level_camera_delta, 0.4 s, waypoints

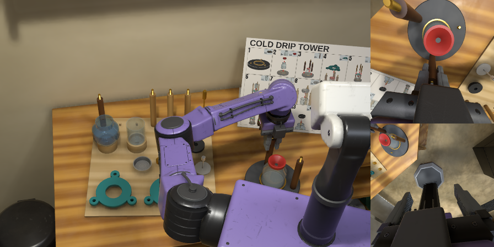R 444 969 778, 0 100 0, 96 0 -28, 94. L 285 1255 1060, 0 100 0, -99 0 -17, 19. Base. Camera 1377, 2 74 67, 100 -2 0

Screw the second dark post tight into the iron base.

R500500500 L499500501501630501490 B500500500
